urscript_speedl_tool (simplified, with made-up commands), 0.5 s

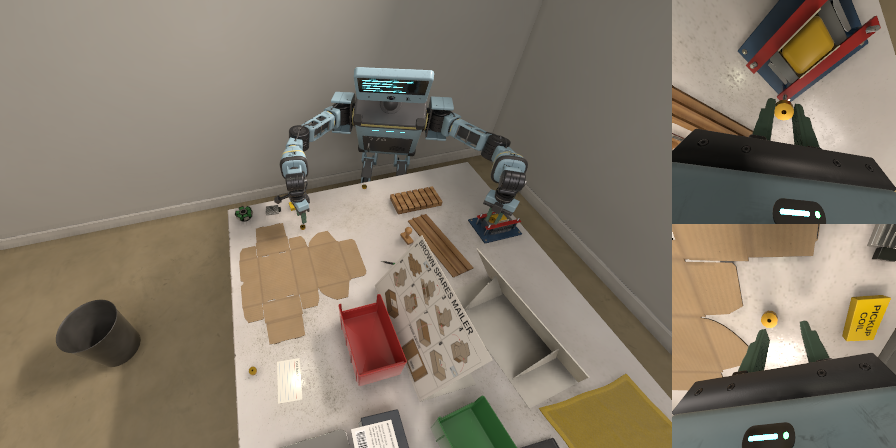R -189 1054 964, 1 100 0, -48 0 88, 44. L 609 996 875, 0 100 0, 77 0 -64, 24. Base. Camera 1107, -2 75 66, 100 3 0

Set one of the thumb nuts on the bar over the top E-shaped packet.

right: speedl(in_tool([0.000, 0.000, 0.000, 0.00, 0.00, 0.00]), a=5)
right: rq_move(153)
left: speedl(in_tool([0.000, 0.003, 0.025, 0.00, 0.00, 0.00]), a=5)
left: rq_move(255)
set_base([0.000, 0.000, 0.000])
